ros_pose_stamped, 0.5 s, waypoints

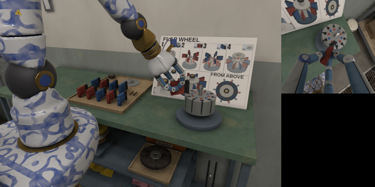R 380 -274 152, 40 -40 -82, -76 -64 -7, 6, tips 0 -16 147, 8 5 145, -6 6 145. Base. Camera -208 -443 411, 80 42 -43, 45 -89 -5
pose: {position: {x: 0.3802, y: -0.2737, z: 0.1516}, orientation: {x: 0.862, y: -0.412, z: 0.280, w: 0.095}}
gripper: {position: 0.0064}
thumb: {thumb_x: 0.0000, thumb_y: -0.0162, thumb_z: 0.1472}
index: {index_x: 0.0075, index_y: 0.0053, index_z: 0.1451}
middle: {middle_x: -0.0060, middle_y: 0.0056, middle_z: 0.1453}
base: {forward: 0.0000, left: 0.0000, turn_left: 0.000}

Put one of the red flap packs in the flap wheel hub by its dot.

pose: {position: {x: 0.3827, y: -0.2789, z: 0.1437}, orientation: {x: 0.865, y: -0.412, z: 0.270, w: 0.092}}
gripper: {position: 0.0000}
thumb: {thumb_x: 0.0000, thumb_y: 0.0008, thumb_z: 0.1382}
index: {index_x: 0.0035, index_y: -0.0056, index_z: 0.1401}
middle: {middle_x: -0.0019, middle_y: -0.0082, middle_z: 0.1398}
base: {forward: 0.0001, left: 0.0000, turn_left: 0.000}
